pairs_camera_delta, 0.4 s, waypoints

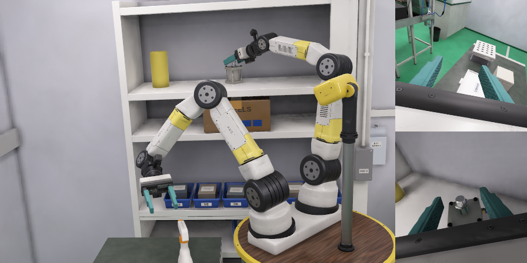R 168 -335 2178, -51 18 84, 82 -19 54, 70. L -113 251 1522, 28 52 -81, -96 12 -25, 70. Camera 1709, -6 -97 -25

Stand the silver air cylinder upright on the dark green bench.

R: position x=+0 y=+0 z=+0 rotation rx=+0.1 ry=+0.0 rz=+0.0 grip=-63 | L: position x=+0 y=+0 z=+0
